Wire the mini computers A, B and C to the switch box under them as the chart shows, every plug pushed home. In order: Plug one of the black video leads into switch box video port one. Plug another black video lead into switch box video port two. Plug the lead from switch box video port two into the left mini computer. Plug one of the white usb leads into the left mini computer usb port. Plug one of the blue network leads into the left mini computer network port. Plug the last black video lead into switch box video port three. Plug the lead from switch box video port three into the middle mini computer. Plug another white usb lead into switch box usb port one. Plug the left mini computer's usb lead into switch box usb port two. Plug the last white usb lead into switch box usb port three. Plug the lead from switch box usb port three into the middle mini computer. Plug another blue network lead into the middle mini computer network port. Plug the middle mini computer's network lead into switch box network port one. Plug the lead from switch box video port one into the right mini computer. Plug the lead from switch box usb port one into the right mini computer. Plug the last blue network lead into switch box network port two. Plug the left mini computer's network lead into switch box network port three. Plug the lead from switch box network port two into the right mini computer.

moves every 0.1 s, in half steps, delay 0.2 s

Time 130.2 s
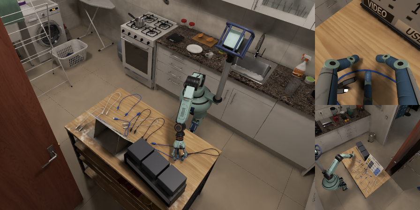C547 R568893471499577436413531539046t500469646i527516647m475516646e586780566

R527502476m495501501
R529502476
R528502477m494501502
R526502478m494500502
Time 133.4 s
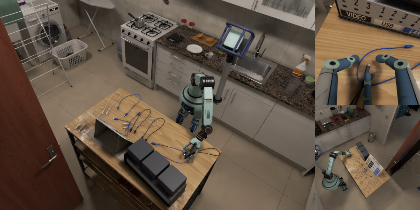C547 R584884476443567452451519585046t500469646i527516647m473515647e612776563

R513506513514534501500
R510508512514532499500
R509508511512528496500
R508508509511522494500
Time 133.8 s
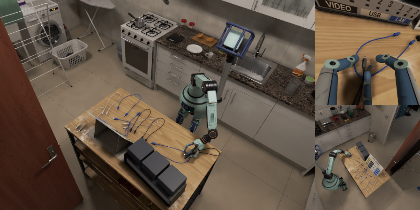C547 R587886480432569475473509596046t500469646i527516647m473515647e618782559

R505510509509516495500
R504508507506510498500
hold
R500500500502502499500
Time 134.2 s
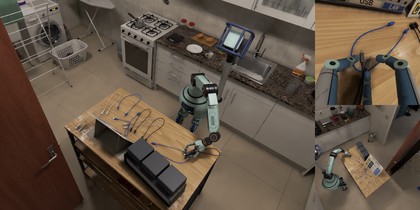C547 R588888483432573490488502599046t500469646i527516647m473515647e620787556

hold
R500500500500500500500
R500498500498496501500
R500492500498488501500
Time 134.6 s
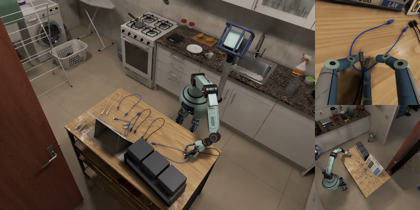C547 R588888483433574492490501599046t500469646i527516647m473515647e620788556

R497488500497480500500
R494490499497470500500
R494492499497464500500
R496494501497464497500
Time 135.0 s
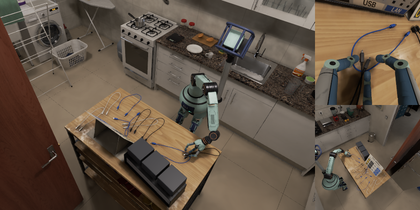C547 R588887483434573483479503598046t500469646i527516647m473515647e619785558

R496496501498464494500
R496496501496462493500
R493496501498462491500
R494494499500464490500
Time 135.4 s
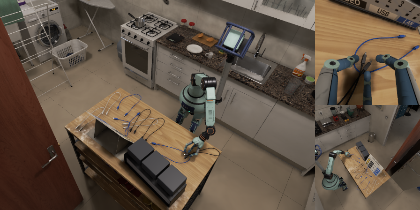C547 R587886482443574465453505588046t500469646i527516647m473515647e616776563

R494496499501464489500
R493496501501464489500
R493496501503464487500
R492496499503464487500
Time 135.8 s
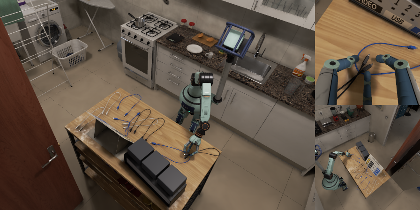C547 R586885482460578451431510572046t500469646i527516647m473515647e610770568

R492496499503466487500
R492496496500464487500
R493496498500468490500
R496500501501482494500
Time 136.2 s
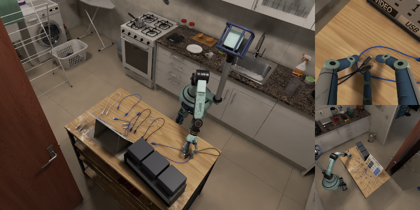C547 R585884481481581445416516552046t500469646i527516647m473515647e603767572

hold
hold
R500500500
hold
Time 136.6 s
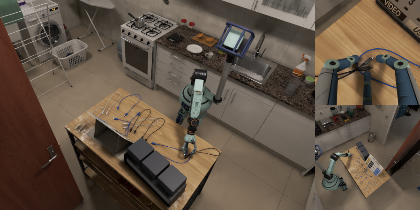C547 R585884481491582444411519541046t500469646i527516647m473515647e599767573

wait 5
R502500499
hold
R500500500
hold
R499498498500496500500
R497490497500490497500
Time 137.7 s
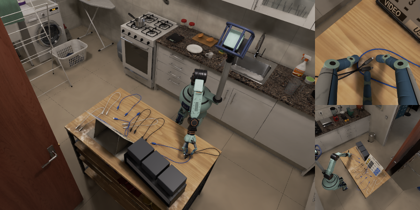C547 R585884481491582443411519542046t500469646i527516647m473515647e599767573

R495486497498482494500
R493488498496472493500
R492494496496466493500
R491496495495464491500
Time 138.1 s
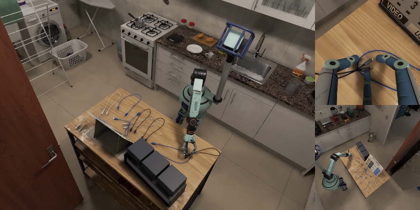C547 R585882480497582443409521535046t500469646i527516647m473515647e597766574

R492498496495464491500
R492498496494462492500
R493500495495462494500
R493502495496464493500
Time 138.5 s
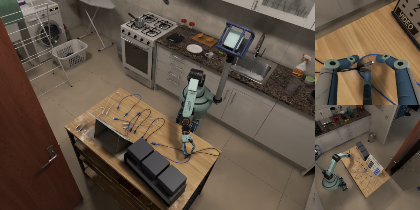C547 R584881479517580442404527509046t500469646i527516647m473515647e591769574

R493502495498464494500
R492502496497462497500
R493504495499462498500
R493506495500462497500
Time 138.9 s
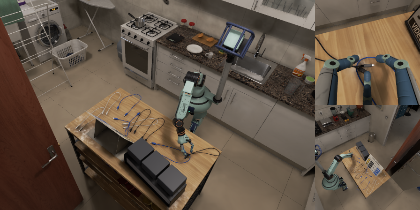C547 R583881478536577447407532482046t500469646i527516647m473515647e584775571

R495506494500464500500
R495508494500468500500
R496512495500472500500
R497522497501482502500
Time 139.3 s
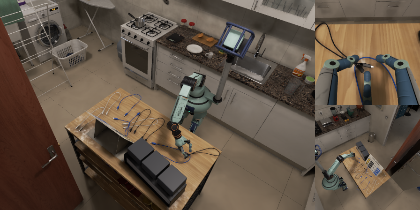C547 R582882477550576459416532456046t500469646i527516647m473515647e580783567

R499528498501492502500
R500534500500496500500
R499532498
R500528500
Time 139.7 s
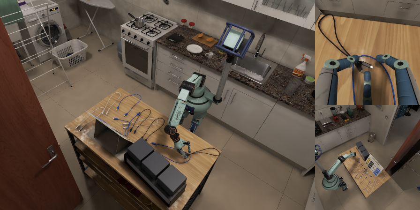C547 R582887477555577468423532445046t500469646i527516647m473515647e578791564

R504516499
R513508503
R521502501
R523500494
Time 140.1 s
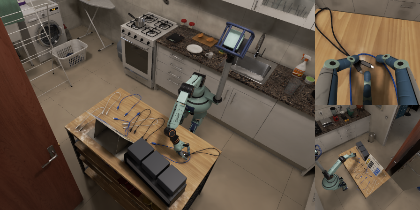C547 R582892477556576468424532444046t500469646i527516647m473515647e577795562

R524500488
R523500487
R523500487
R523500487
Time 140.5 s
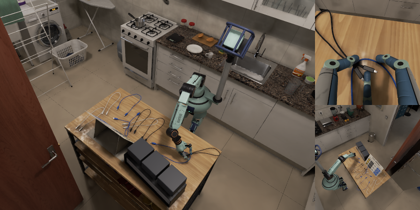C547 R587893476556577468423532444046t500469646i527516647m473515647e580794561

R521500488
hold
R502494499
R495482504
